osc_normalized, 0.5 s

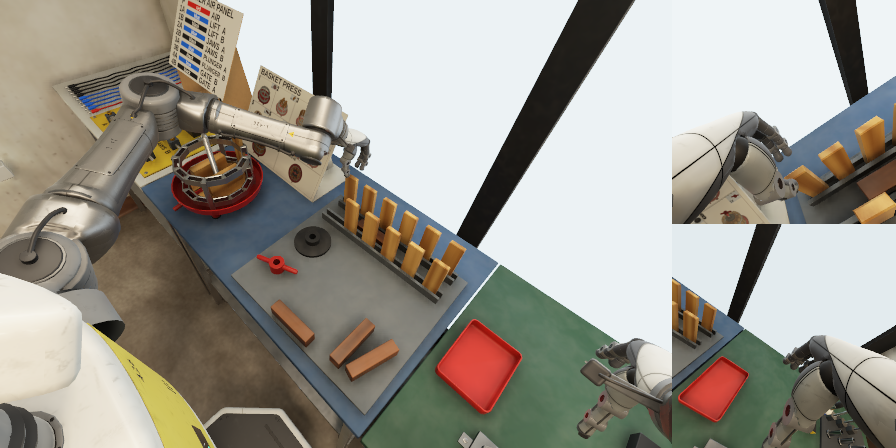R 558 -361 305, 0 0 -100, 100 0 0, 104, tips 9 -10 133, 25 112 135, 7 113 135, -11 113 131. L 755 279 180, 1 0 -100, -100 -4 -1, 34, tips 14 -25 135, 26 -76 136, 7 -76 136, -11 -43 71. Base. Camera 211 -175 782, 47 44 -77, 71 -70 3

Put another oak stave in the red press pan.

[0.000, 0.000, 0.000, 0.000, 0.000, 0.000, -1.00, 0.000, 0.000, 0.000, 0.000, 0.000, 0.000, 0.000, 0.000, 0.000, 0.000, 0.000, 0.000, 0.004, 0.011, 0.000, 0.000, 0.000, 0.000, 0.34, 0.000, 0.000, 0.000, 0.000, 0.000, 0.000, 0.000, 0.000, 0.000, 0.000, 0.000, 0.000, 0.000, 0.000, 0.000]
